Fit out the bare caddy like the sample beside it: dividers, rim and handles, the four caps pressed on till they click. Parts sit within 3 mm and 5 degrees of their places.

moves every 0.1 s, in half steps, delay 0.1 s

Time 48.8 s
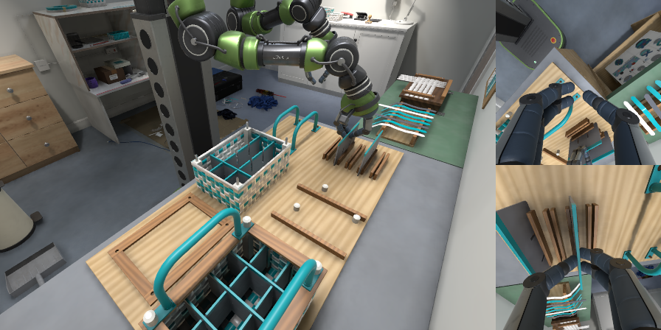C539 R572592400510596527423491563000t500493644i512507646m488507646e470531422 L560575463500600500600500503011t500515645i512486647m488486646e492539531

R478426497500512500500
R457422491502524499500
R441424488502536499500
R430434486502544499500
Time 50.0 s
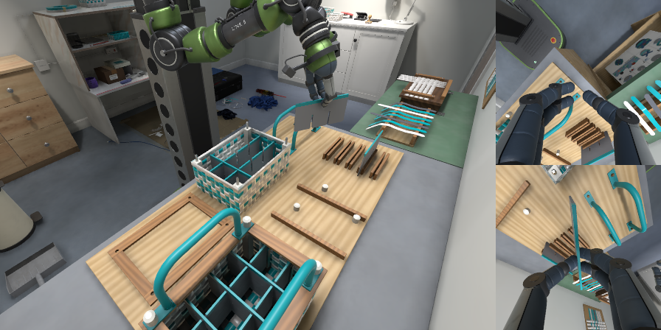C539 R544563394528595517473491596000t500493644i512507646m488507646e447538428 L560575463500600500600500503011t500515645i512486647m488486646e492539531

R428472487502546499500
R428474487499546498500
R428478487499544498500
R426480487499544498500
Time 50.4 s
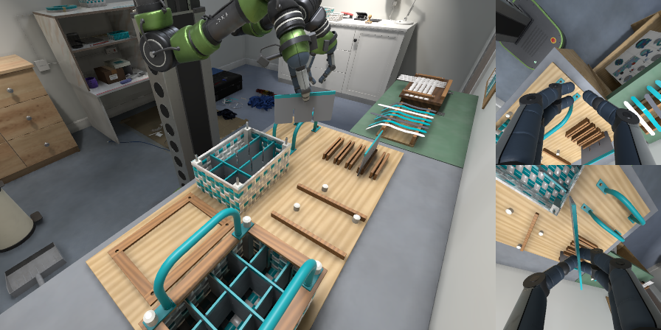C539 R531558391533594509501490599000t500493644i512507646m488507646e440539431 L559575463500600500600500503011t500515645i512486647m488486646e492539531

R428482487500544500500
R428486487500546500500
R428490487499546498500
R428498488499546498500
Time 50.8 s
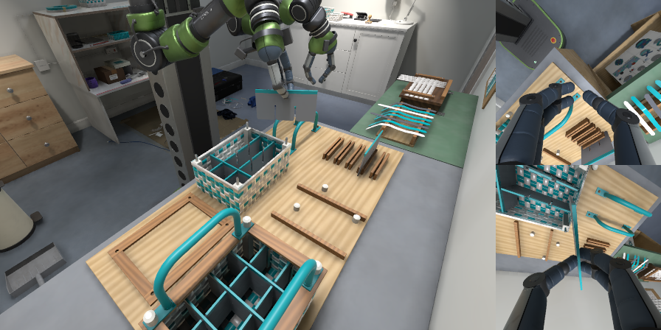C539 R517555388535594498531490594000t500493644i512507646m488507646e431540434 L559575463500600500600500503011t500515645i512486647m488486646e492539531

R428508488499544498500
R435524488500540500500
R444538490500536500500
R462546494500524500500
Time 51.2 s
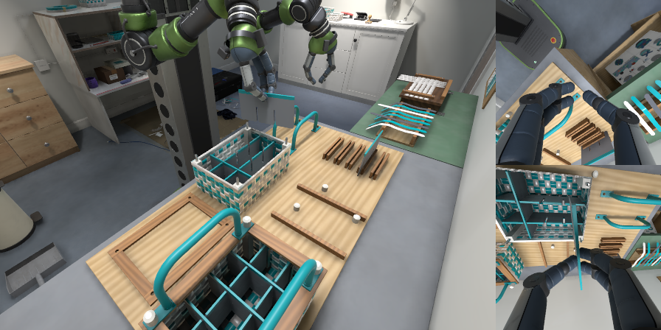C539 R506556385535593490552490585000t500493644i512507646m488507646e425540436 L559575463500600500600500503011t500515645i512486647m488486646e492539531

R480546498
R492534501500504500500
R496522501
R498510501
